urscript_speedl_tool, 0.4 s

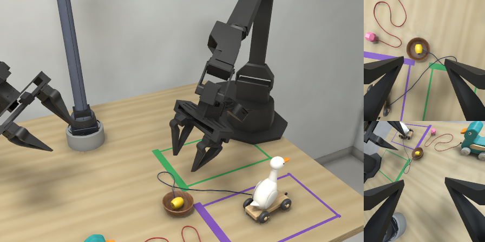R -243 408 627, 69 72 -6, -42 33 -85, 66. L 11 484 651, -32 93 -20, -55 -1 83, 66. Camera 594, 0 52 86, 100 0 0

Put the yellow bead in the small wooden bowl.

halt
